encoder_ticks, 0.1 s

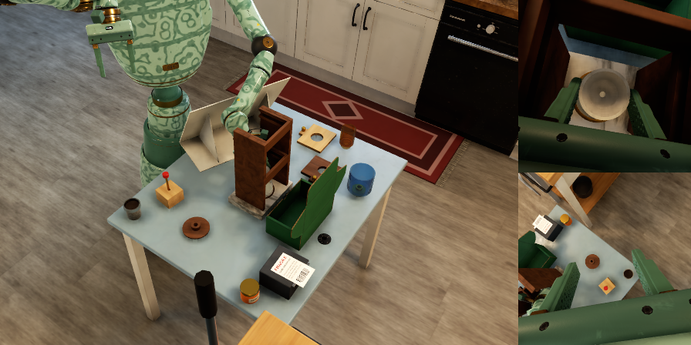R joints 130 42 -105 102 -121 98 -143, 528 -219 628, 53 -7 -84, -14 -99 0, 67. L joints 55 17 -88 63 46 -78 120, 559 180 126, 47 28 -84, 52 -85 1, 58. Torso joints 448. Base. Camera 1701 -325 1402, -64 28 -72, 39 92 1
3531,2528,851,3208,675,3159,418,67,2672,2246,1050,2764,2571,1160,3414,58,448,0,0,2048

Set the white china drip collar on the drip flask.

3531,2528,851,3208,675,3159,417,67,2672,2247,1049,2766,2570,1160,3415,72,447,0,0,2048
